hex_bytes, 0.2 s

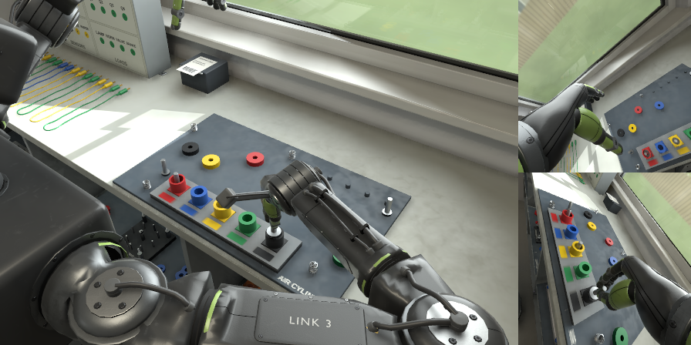R 12 612 578, -1 100 7, -13 -7 99, 3, tips 15 36 123, 23 53 125, 6 55 125, -10 43 56, -22 41 51. L -116 284 784, 0 100 0, -61 0 -79, 96, tips 15 12 123, 21 -106 124, 4 -106 125, -13 -107 122, -28 -104 102. Base. Camera 709, -2 65 76, 100 2 0

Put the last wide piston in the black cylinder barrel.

7FF801821800800800FFF800800800800800800800800800800800800800800800800800800800800800000800800800800800800800800800800800800800800800800800800
